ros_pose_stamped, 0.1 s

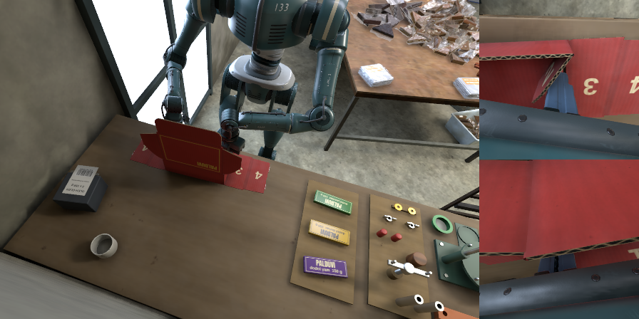R 470 -208 18, 48 7 -88, -13 99 1, 2. L 400 13 38, 2 1 -100, 15 99 1, 0. Base. Camera 951 214 878, -54 -15 -83, -36 93 6
right_pose: {position: {x: 0.4699, y: -0.2084, z: 0.0182}, orientation: {x: -0.063, y: 0.966, z: 0.019, w: 0.248}}
right_gripper: {position: 0.0023}
left_pose: {position: {x: 0.4000, y: 0.0135, z: 0.0375}, orientation: {x: 0.075, y: 0.997, z: 0.006, w: 0.007}}
left_gripper: {position: 0.0000}
base: {forward: 0.0000, left: 0.0000, turn_left: 0.000}

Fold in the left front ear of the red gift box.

right_pose: {position: {x: 0.4696, y: -0.2078, z: 0.0066}, orientation: {x: -0.063, y: 0.969, z: 0.021, w: 0.239}}
right_gripper: {position: 0.0000}
left_pose: {position: {x: 0.3906, y: -0.0169, z: 0.0345}, orientation: {x: 0.075, y: 0.997, z: 0.008, w: -0.002}}
left_gripper: {position: 0.0002}
base: {forward: -0.0001, left: 0.0000, turn_left: 0.000}
